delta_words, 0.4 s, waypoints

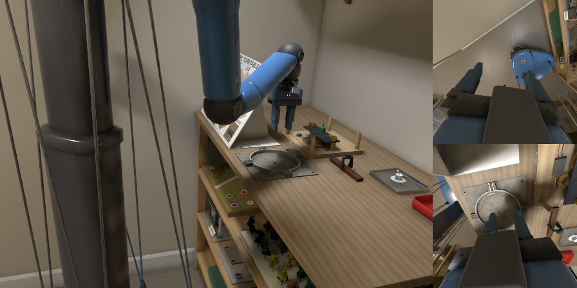R 222 395 1098, -1 100 0, 96 1 29, 38. L -478 393 1319, 0 100 0, 92 0 -40, 94. Base. Camera 1367, 1 39 92, 100 -4 0

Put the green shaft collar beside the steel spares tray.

R right 132 up 2 away 93 tipaway 0 L right 0 B500500500
